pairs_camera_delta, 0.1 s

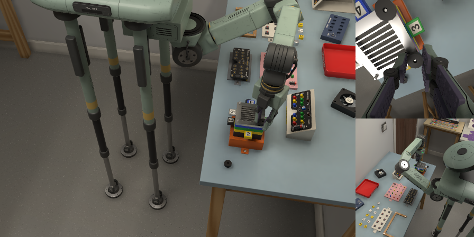R 259 4 1159, 1 64 77, 79 46 -39, 22. Base. Camera 1025, 0 -64 -77

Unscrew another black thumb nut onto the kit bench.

position x=+0 y=+0 z=+0 rotation rx=+0.1 ry=+8.0 rz=+9.6 grip=+10 | base forward=+0 left=+0 turn_left=+0.0
